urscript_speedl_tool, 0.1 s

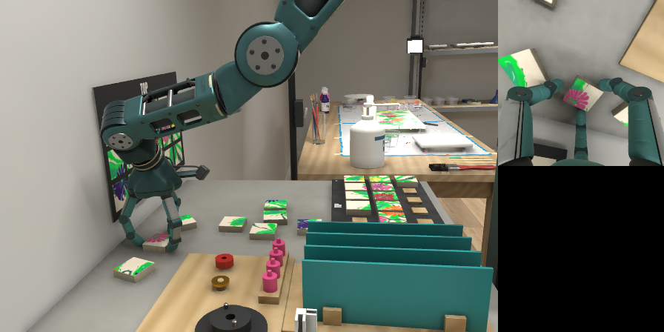R -190 346 759, 0 100 0, -34 0 -94, 64, tips 0 -40 152, 35 20 152, -35 20 152. Base. Camera 366, -1 27 96, 100 5 0

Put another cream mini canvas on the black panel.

speedl(in_tool([-0.001, 0.001, 0.007, 0.00, 0.00, 0.00]), a=5)
rq_move(144)
set_thumb([0.000, 0.000, 0.000])
set_index([0.000, 0.000, 0.000])
set_middle([0.000, 0.000, 0.000])
set_base([0.000, 0.000, 0.00])
